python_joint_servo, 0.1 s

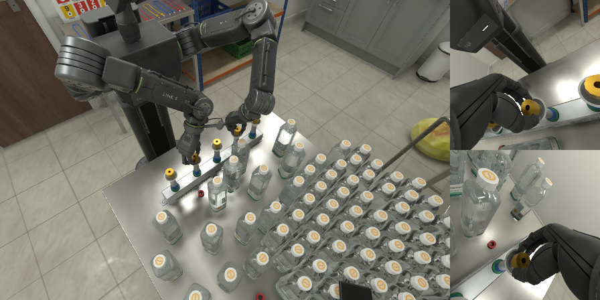R joints 133 2 -132 105 115 -74 149, 449 -44 168, -5 14 -99, 34 -93 -14, 25, tips 12 18 104, 20 55 105, 5 56 105, -8 35 47, -18 35 43. L joints 124 30 -135 94 147 -79 -123, 449 156 169, 13 4 -99, 93 34 14, 24, tips 15 -21 105, 21 -58 106, 5 -57 106, -9 -35 47, -19 -35 43. Torso joints 685. Base. Camera 831 -242 823, -43 38 -82, 64 77 3
right.servo_j([2.323, 0.033, -2.300, 1.831, 2.008, -1.300, 2.595])
right.gripper.move(0.025)
right.move_thumb(0.012, 0.018, 0.104)
right.move_index(0.020, 0.055, 0.105)
right.move_middle(0.005, 0.056, 0.105)
right.move_ring(-0.008, 0.035, 0.047)
right.move_little(-0.018, 0.035, 0.043)
left.servo_j([2.165, 0.523, -2.353, 1.648, 2.564, -1.375, -2.145])
left.gripper.move(0.024)
left.move_thumb(0.015, -0.021, 0.105)
left.move_index(0.021, -0.058, 0.106)
left.move_middle(0.005, -0.057, 0.106)
left.move_ring(-0.009, -0.035, 0.047)
left.move_little(-0.019, -0.035, 0.043)
torso.move(0.685)
base.move(0.000, 0.000, 0.000)

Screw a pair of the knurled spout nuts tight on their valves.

right.servo_j([2.330, 0.179, -2.259, 2.017, 1.681, -1.143, 2.210])
right.gripper.move(0.030)
right.move_thumb(0.012, 0.015, 0.104)
right.move_index(0.020, 0.059, 0.105)
right.move_middle(0.005, 0.060, 0.105)
right.move_little(-0.018, 0.034, 0.044)
left.servo_j([2.138, 0.718, -2.263, 1.762, 2.489, -1.154, -1.534])
left.gripper.move(0.030)
left.move_thumb(0.014, -0.017, 0.105)
left.move_index(0.021, -0.061, 0.106)
left.move_middle(0.005, -0.062, 0.106)
left.move_ring(-0.009, -0.036, 0.047)
left.move_little(-0.019, -0.034, 0.043)
